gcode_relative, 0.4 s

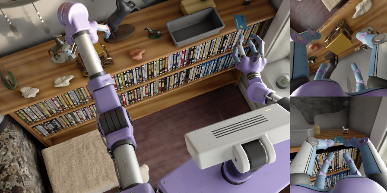R 480 -606 859, 86 -50 0, -35 -61 -71, 50, tips 0 -35 179, 35 0 179, 0 35 179, -35 0 179. L 781 45 1042, 14 -10 -98, 10 99 -9, 146, tips 0 83 179, 83 0 179, 0 -83 179, -83 0 179. Camera -8 250 2257, 35 -20 -92, -57 -82 -4

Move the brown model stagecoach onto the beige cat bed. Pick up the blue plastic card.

T1 G91 G1 X12.2 Y-6.0 Z-4.3
T2 G91 G1 X1.7 Y0.5 Z-13.4 A0.0 B0.0 C0.0 S146.2
